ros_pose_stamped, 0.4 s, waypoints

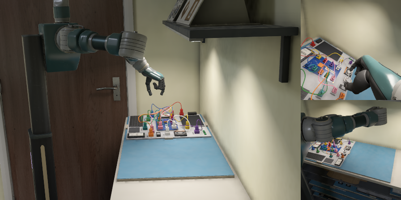R 449 -166 221, 5 11 -99, 93 -36 1, 24, tips 15 20 125, 15 73 126, 6 43 74, -10 40 66, -22 39 60. Camera -222 -1780 593, 36 91 -23, 93 -37 -3
pose: {position: {x: 0.4489, y: -0.1657, z: 0.2205}, orientation: {x: -0.822, y: -0.566, z: -0.052, w: 0.032}}
gripper: {position: 0.0236}
thumb: {thumb_x: 0.0146, thumb_y: 0.0199, thumb_z: 0.1246}
index: {index_x: 0.0152, index_y: 0.0734, index_z: 0.1259}
middle: {middle_x: 0.0062, middle_y: 0.0435, middle_z: 0.0743}
ring: {ring_x: -0.0101, ring_y: 0.0403, ring_z: 0.0656}
little: {little_x: -0.0217, little_y: 0.0389, little_z: 0.0597}

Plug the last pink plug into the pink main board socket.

pose: {position: {x: 0.4403, y: -0.1710, z: 0.2125}, orientation: {x: -0.822, y: -0.566, z: -0.052, w: 0.033}}
gripper: {position: 0.0239}
thumb: {thumb_x: 0.0147, thumb_y: 0.0196, thumb_z: 0.1246}
index: {index_x: 0.0151, index_y: 0.0734, index_z: 0.1259}
middle: {middle_x: 0.0060, middle_y: 0.0436, middle_z: 0.0735}
ring: {ring_x: -0.0101, ring_y: 0.0406, ring_z: 0.0655}
little: {little_x: -0.0215, little_y: 0.0389, little_z: 0.0598}
